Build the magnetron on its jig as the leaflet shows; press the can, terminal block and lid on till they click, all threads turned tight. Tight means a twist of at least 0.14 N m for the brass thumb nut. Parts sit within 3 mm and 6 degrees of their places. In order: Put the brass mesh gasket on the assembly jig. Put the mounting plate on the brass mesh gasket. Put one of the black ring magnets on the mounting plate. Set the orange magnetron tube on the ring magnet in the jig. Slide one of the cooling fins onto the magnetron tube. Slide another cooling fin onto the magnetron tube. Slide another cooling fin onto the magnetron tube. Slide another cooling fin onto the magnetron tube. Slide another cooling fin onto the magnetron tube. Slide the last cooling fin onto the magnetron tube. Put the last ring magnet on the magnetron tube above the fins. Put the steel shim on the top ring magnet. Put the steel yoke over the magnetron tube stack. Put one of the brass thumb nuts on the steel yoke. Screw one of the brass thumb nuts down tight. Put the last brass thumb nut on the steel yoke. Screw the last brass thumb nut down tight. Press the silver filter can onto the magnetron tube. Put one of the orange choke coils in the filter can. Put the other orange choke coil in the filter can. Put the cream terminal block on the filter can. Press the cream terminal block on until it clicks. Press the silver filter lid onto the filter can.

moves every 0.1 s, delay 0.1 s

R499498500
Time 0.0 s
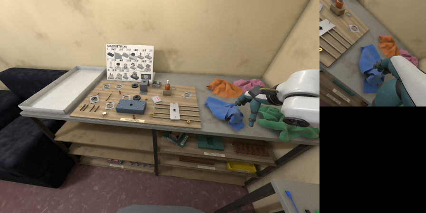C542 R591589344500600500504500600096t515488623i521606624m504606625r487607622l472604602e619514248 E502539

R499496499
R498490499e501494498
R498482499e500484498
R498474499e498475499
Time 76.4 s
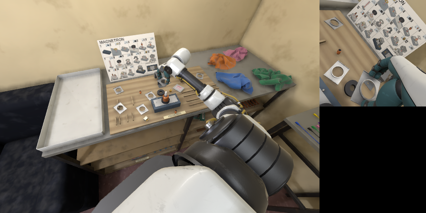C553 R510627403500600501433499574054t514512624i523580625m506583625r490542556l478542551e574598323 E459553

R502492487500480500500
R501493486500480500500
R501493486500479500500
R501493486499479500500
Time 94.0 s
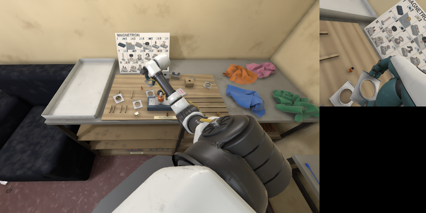C553 R489635410499600502440498580054t514513625i523581626m507583625r490542556l478542551e539612322 E459553

R512486476499479500500
R512485477499479500500
R512485477499479500500
R512485477500480500500
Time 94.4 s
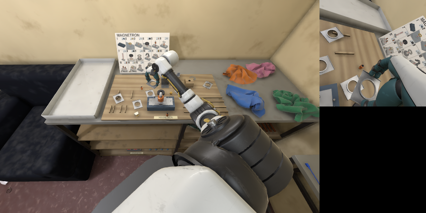C553 R494630401499600502420498559054t514513625i523581626m507583625r490542556l478542551e555608323 E459553

R512486477500480500500
R512486477499480500500
R512486478499480500500
R512485478499480500500
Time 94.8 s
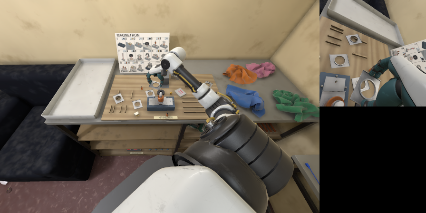C553 R499625392499600501406499535054t514513625i523581626m507583625r490542556l478542551e569599325 E459553

R511485478499479500500
R511488478499480500500
R511501480500481500500
R510515482500484500500
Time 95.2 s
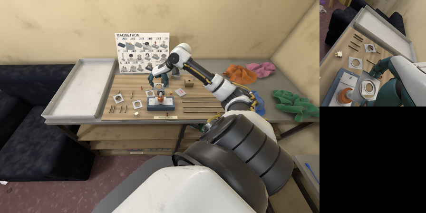C553 R503622384499600501400499508054t514513625i523581626m507583625r490542556l478542551e580587326 E459553

R506526488499490500500
R502530494499495500500
R499527498
R499519499
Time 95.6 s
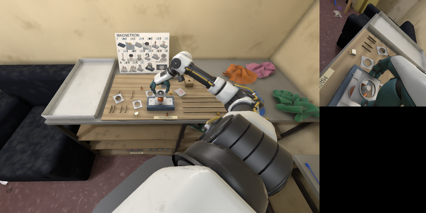C553 R505633381499600500400499498054t514513625i523581626m507583625r490542556l478542551e580592323 E459553

R499509500
hold
hold
R500498499
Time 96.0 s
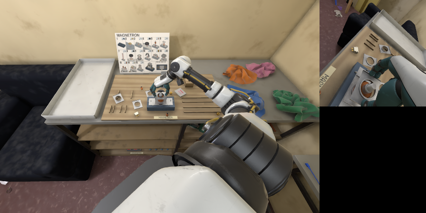C553 R505636381499600500400499498054t514513625i523581626m507583625r490542556l478542551e579594322 E459553

hold
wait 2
R499498499499501500500
hold
R499499500499501500500
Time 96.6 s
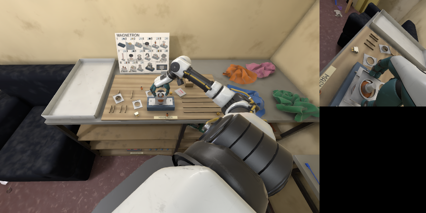C553 R505636381499600499400499499054t514513625i523581626m507583625r490542556l478542551e579594322 E459553

hold
R499499500499500500500
R500499499499500500500
R500499499499501500500
